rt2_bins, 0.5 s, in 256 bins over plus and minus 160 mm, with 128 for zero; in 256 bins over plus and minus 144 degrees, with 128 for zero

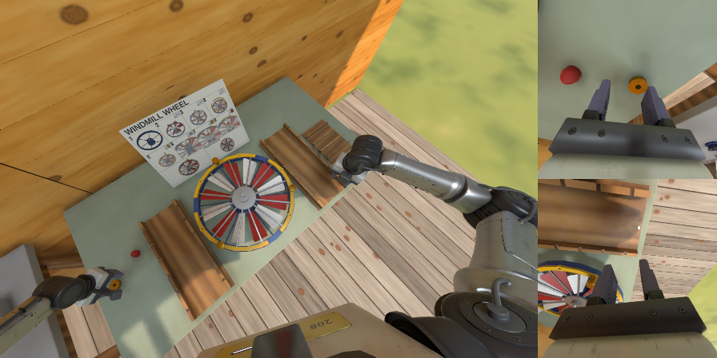R 384 -321 193, 0 0 -100, -76 -66 -1, 37. L 261 553 52, 0 -1 -100, -79 62 0, 50. Base. Head -15 69. Camera 214 -14 800, 35 -9 -93, -26 -97 0

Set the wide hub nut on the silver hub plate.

0 128 128 128 128 128 128 156 124 140 121 128 128 136 121 128 128 128 128 128
